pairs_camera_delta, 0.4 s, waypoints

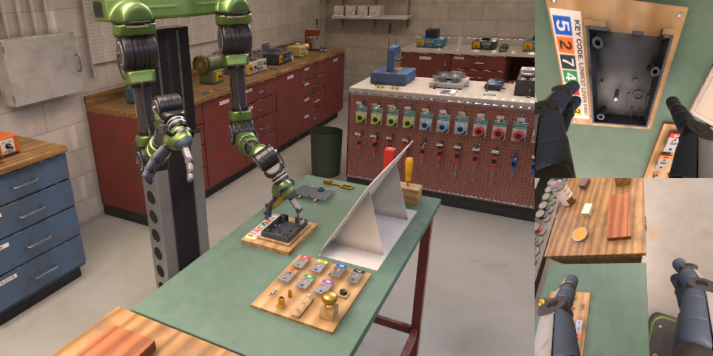R -282 -6 1404, -19 94 -30, -91 -5 42, 126, tips 0 -75 146, 12 74 147, -12 74 147. L 62 148 1808, 2 92 38, 87 17 -47, 120, tips 0 69 145, 12 -68 147, -12 -68 147. Base. Camera 1760, -3 -93 -38

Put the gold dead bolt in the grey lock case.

R: position x=+1 y=+0 z=+1 grip=-24 thumb thumb_x=+0 thumb_y=+16 thumb_z=-1 index index_x=+0 index_y=-16 index_z=-1 middle middle_x=+0 middle_y=-16 middle_z=-1 | L: position x=+20 y=-37 z=+36 rotation rx=+0.7 ry=-9.7 rz=-8.3 thumb thumb_x=+0 thumb_y=+0 thumb_z=+0 index index_x=+0 index_y=+0 index_z=+0 middle middle_x=+0 middle_y=+0 middle_z=+0 | base forward=+0 left=+0 turn_left=+0.0
